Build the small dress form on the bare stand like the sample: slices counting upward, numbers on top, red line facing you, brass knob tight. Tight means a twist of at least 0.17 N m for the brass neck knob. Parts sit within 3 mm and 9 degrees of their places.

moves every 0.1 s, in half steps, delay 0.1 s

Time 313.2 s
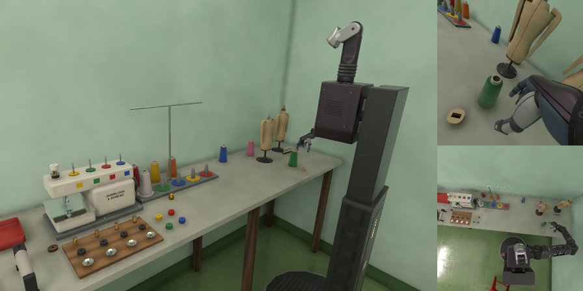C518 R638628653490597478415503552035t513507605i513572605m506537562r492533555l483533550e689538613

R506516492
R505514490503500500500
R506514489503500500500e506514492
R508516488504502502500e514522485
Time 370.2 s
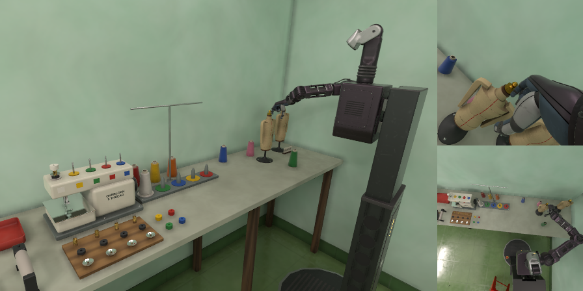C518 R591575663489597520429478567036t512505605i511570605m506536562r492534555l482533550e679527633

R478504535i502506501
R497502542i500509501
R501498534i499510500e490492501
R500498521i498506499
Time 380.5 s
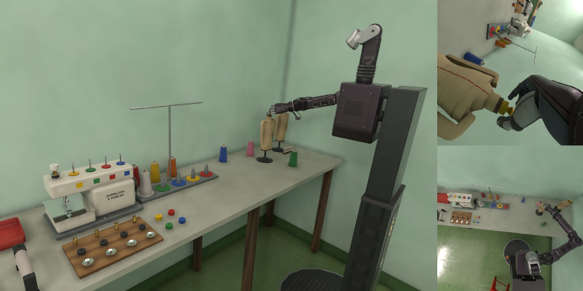C518 R583574669436534569427498432023t512514605i512564605m506536562r492534555l482533550e686538631

R502500506515440524500
R502502506514442522500
R503500503511448522500
R501500502507454520500
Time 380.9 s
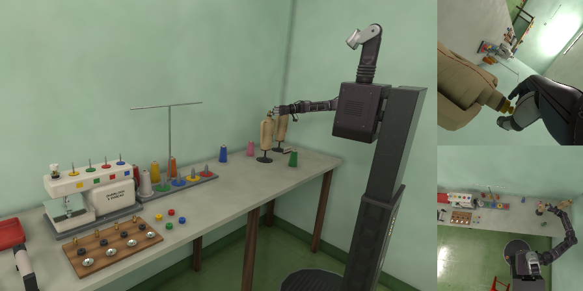C518 R584574670410516540459498409023t512514605i512564605m506536562r492534555l482533550e681548630

R500500500505466514500
R500498497502480509500
hold
hold
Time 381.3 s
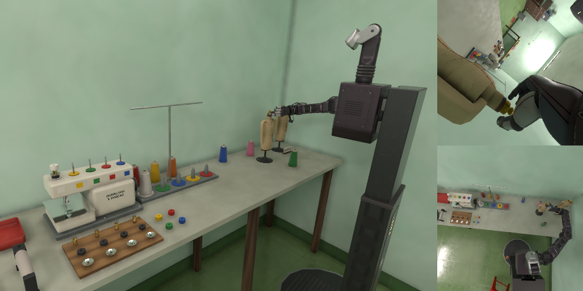C518 R584574670402507521479498402023t512514605i512564605m506536562r492534555l482533550e667552631

R500498497
hold
Rt500503500i500497500
R496498498t500505500i500494500
R489498499t500505500
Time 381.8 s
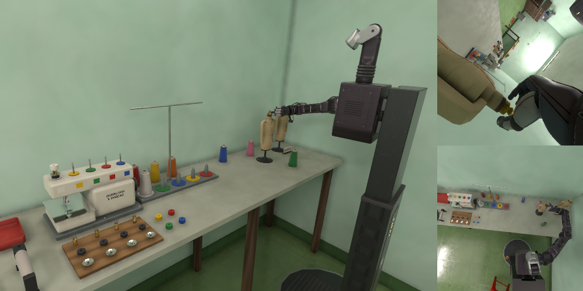C518 R584574670403507521479498402023t512515605i512564605m506536562r492534555l482533550e667552631

R486500499t500505500i500494500
R486500499t500504500i500494500
R490500498t500504500i500494500
Rt500505500i501494500
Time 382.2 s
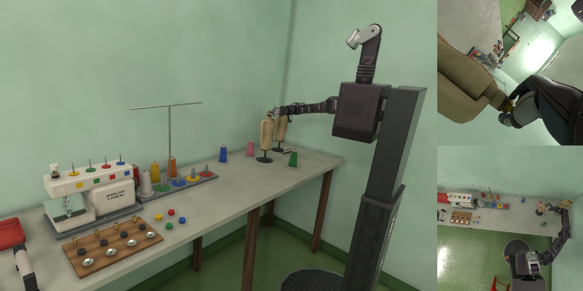C518 R581574671403507521479498402013t513521605i512556606m506536562r492534555l482533550e664552631

Rt500505500i501494500
R500498497t500502500
R502498496500512500500t501509497i502489496r500500499l500500499
R505498493500528500500t502522492i504478490m500500498r500500498l500500498
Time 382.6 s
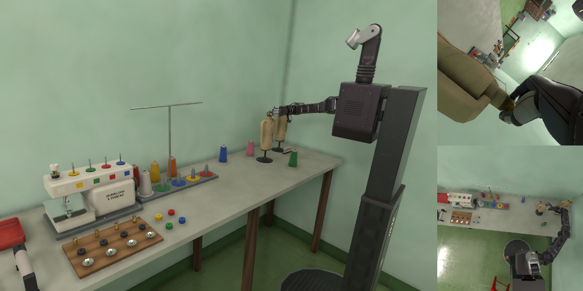C518 R581574671403507521478498402008t513524605i513552606m506536562r492534555l482533550e663552631

R511498491500538500500t504532484i506470482m500500497r500500497l501500498
R515496487500542500500i506472484l501501498
R517496485502542499500t504531484i506472484m500500497r500500498l501501498
R517496483502542499500t504530486r500500498
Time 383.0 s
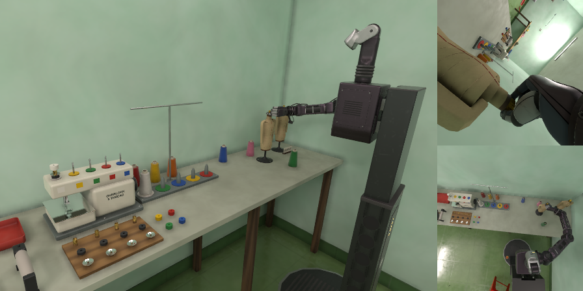C518 R580574671411507546454497411002t513527604i514548604m506536559r492534553l482533548e680553629

R515496481501542502500m500500497r500500498l500500498
R513496481501542502500
R511496479500542500500t504531485i506471483m500500497r500500498l500500498
R510496478500542500500
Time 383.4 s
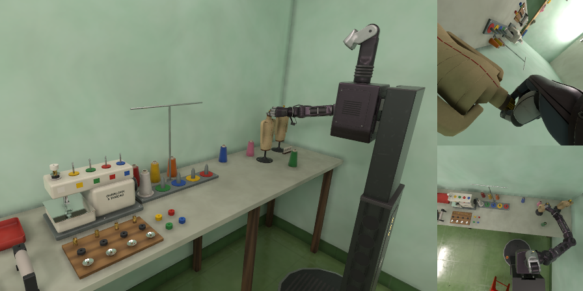C518 R580574672425507566433498425003t512527604i513549605m506537556r492534551l482533546e686555627

R510496478502540499500
R509496476502542499500i506471483m500501498r500501498l500501499
R507496478500542500500
R506496476501544502500
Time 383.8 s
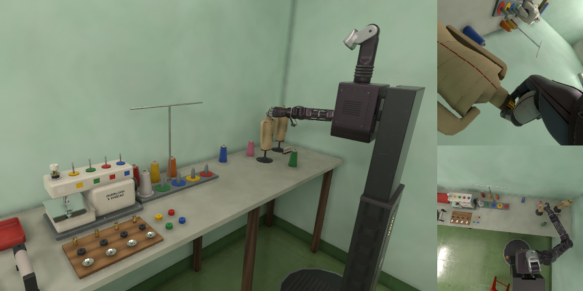C518 R581574672450507586413498450003t512527604i514549605m506537554r492534548l482534544e685569621

R506496476501544502500
R504496475500542500500
R506496476500532500500
hold
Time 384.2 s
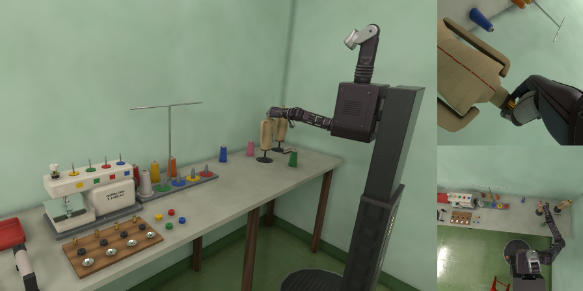C518 R581574673473507596404498473003t512528604i513549605m506538553r492534548l482534544e679579615

hold
hold
R503496470500510500500
R502496466500518500500
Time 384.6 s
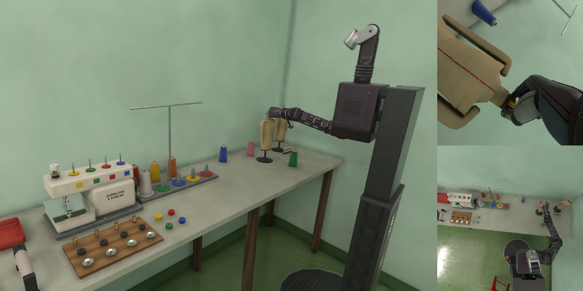C518 R582574673480507598402498480002t512529604i513550605m506538553r492534548l482534544e676582614

R502496463501524502500
R500494460501524502500
R498494459500522500500
R496494459502522499500
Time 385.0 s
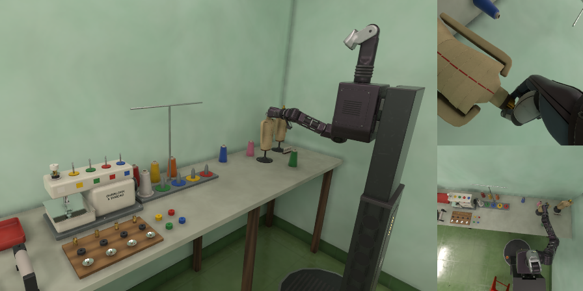C518 R582574672494507600400498495005t512528604i513553606m506538553r492534548l482534544e669587609

R494494463502522499500
R492494464501522502500i507464480r500501499l500501499
R491494465501522502500
R491494465500522500500
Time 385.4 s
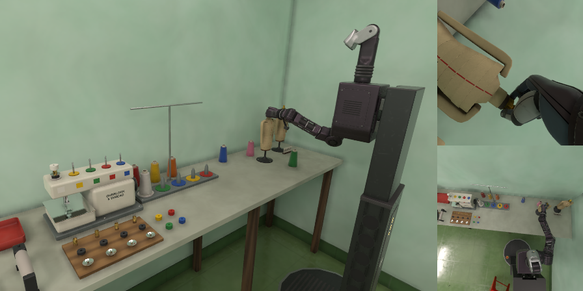C518 R583574671510507599401498511006t512527604i513554606m506538553r492535547l482535543e661591605

R489494467500522500500
R488494468500520500500
R488494468501512502500
hold
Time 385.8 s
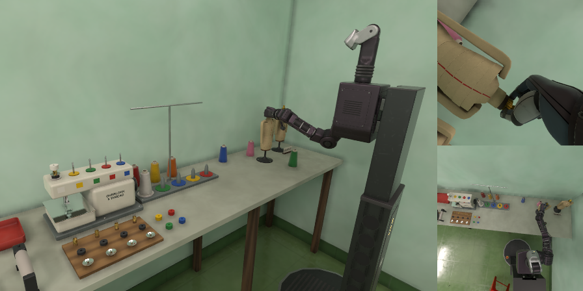C518 R582574670526507596404498526007t512527604i513556607m506538553r492535547l482535543e652593601

hold
R492494473502498499500
hold
hold
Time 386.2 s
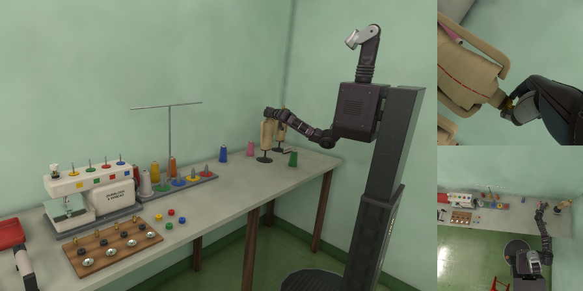C518 R582574670529507595404498529007t512527604i513556607m506538553r492535547l482535543e651593601

R489494472501506502500
R488494474501516502500
R486494475500522500500
R485496476500522500500
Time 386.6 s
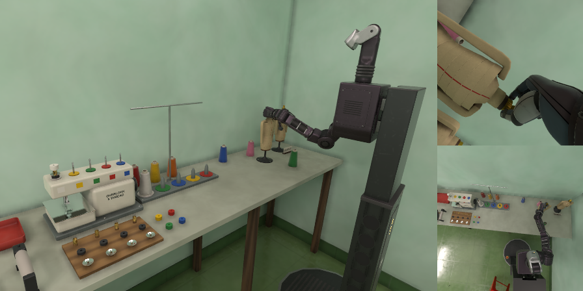C518 R582574670534507594406498535007t512527604i513556607m506538553r492535547l482535543e647593600

R485494476501520502500
R485494476501520502500
R486494478500514500500
hold
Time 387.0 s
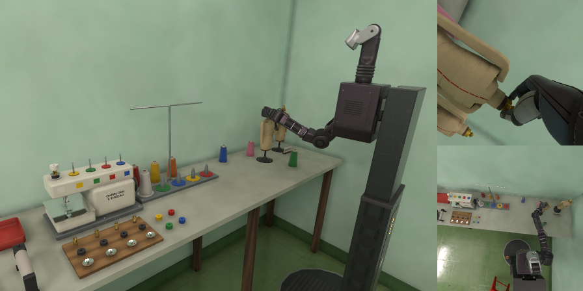C518 R582574669548507587413498549008t512526605i513556607m506538553r492535547l482535543e639591597

Ri506466482r499501500
Rt504519490i504478488
Rt506519490i504478487r500501500
Rt504496504i499504504m499499510r500498509l501497507
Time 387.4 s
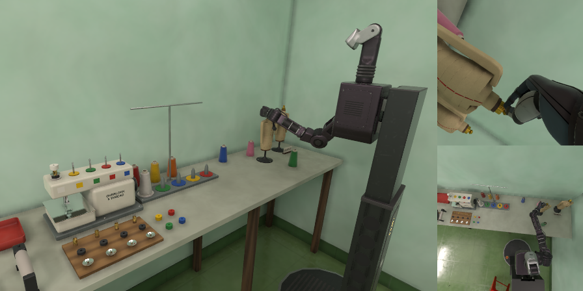C518 R579573666550507586414498550000t509537601i515540602m506538553r491536547l482535543e637591596

Rt504497504i499504503
Rt504501502i499503502
R500500497t502488500i497519501r500500502
R486496475t502478500i497536499
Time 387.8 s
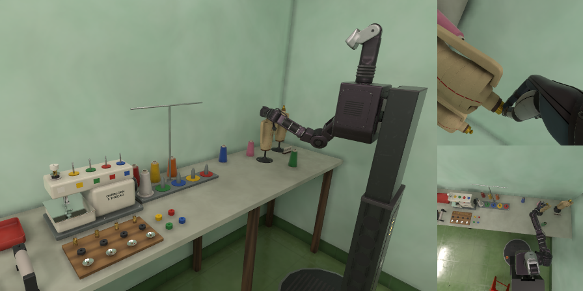C518 R579573666550507586414498550000t511531605i515539604m505536562r491534555l482532549e637591596

R472486453t502481500i498537496
R462472432i500517498e460500463
R459462427t500496499i500500501e449500449
R458456428i500494502
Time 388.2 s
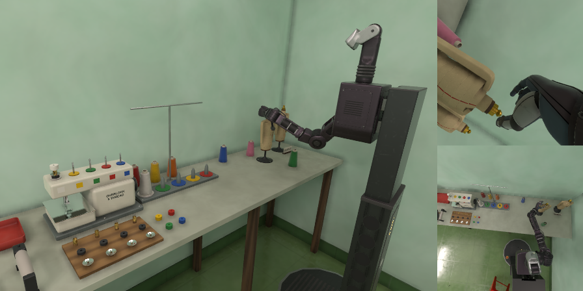C518 R575571659550507586414498551031t513512605i512575603m505537563r491534555l482532550e632591592

R463458437e460486479
R469464447e469484492
R480476462
hold
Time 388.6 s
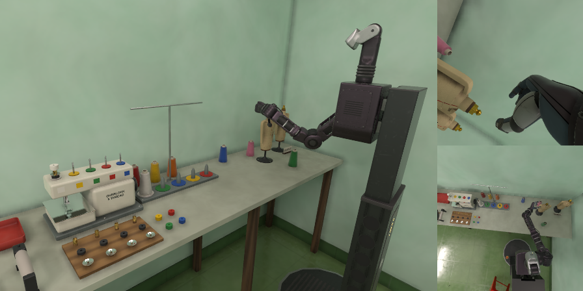C518 R568563646550507586414498551030t513511604i512569605m505537563r491534555l482532550e624589586

R498496491
hold
hold
hold
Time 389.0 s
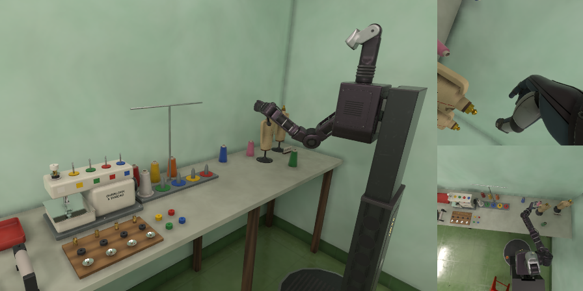C518 R567562643551507586414498551030t513510604i512569605m505537563r491534555l482532550e622589585

hold
hold
hold
hold
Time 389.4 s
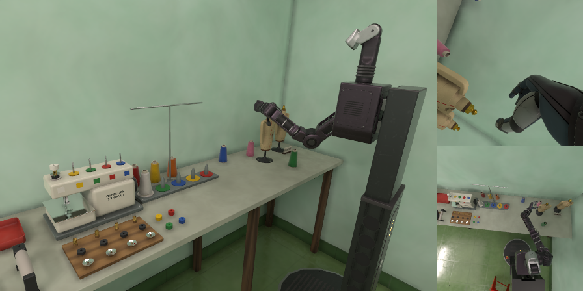C518 R566562644550507586414498551030t513510604i512569605m505537563r491534555l482532550e622589585

hold
hold
hold
hold
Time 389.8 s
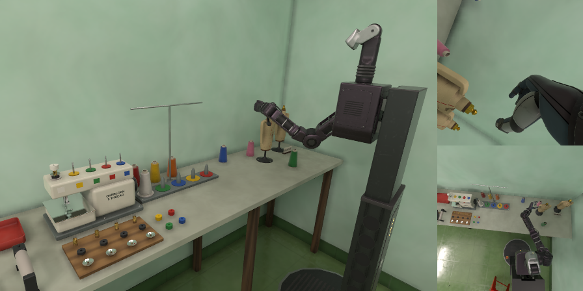C518 R566562644550507586414498551030t513510604i512569605m505537563r491534555l482532550e622589585

done
